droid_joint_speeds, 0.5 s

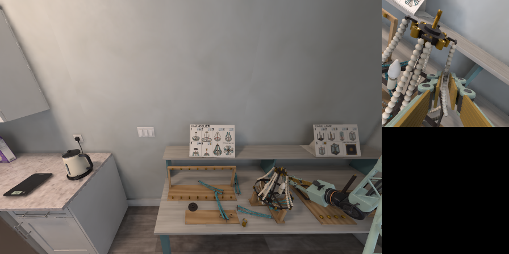R joints 54 62 104 105 62 -7, 765 -530 270, 89 23 -40, 38 -87 33, 17. Torso joints 311. Base. Camera 72 209 1026, 91 -1 -42, -1 -100 0

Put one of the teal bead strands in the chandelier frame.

[0.11, -0.25, 0.25, -0.36, -0.37, -0.05, 0.72, 0.000, 0.000, 0.000, 0.000]
